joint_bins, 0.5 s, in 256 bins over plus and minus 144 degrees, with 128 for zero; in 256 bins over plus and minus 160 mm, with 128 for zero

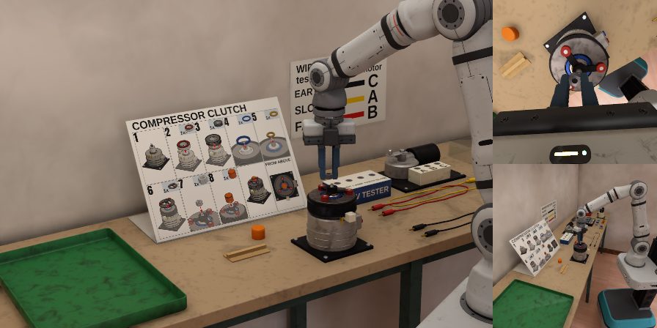R joints 12 12 110 0 58 -140, 502 -97 177, 0 1 -100, -80 -61 0, 16. Torso joints 412. Base. Camera -374 1388 781, 57 -76 -32, -81 -59 -3

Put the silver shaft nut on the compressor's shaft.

128 128 129 128 127 128 1 128 128 128 128
